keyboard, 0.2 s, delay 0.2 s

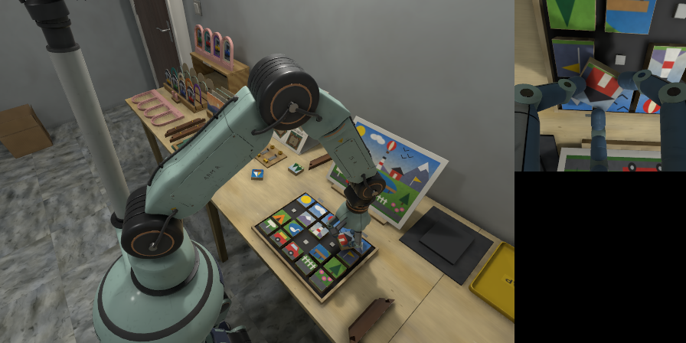R 255 733 471, 1 100 0, -19 0 98, 43, tips 0 -26 145, 28 14 146, -28 13 146. Base. Camera 805, -2 69 73, 100 4 0

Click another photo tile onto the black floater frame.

> a10 f4 w3 q8 x15
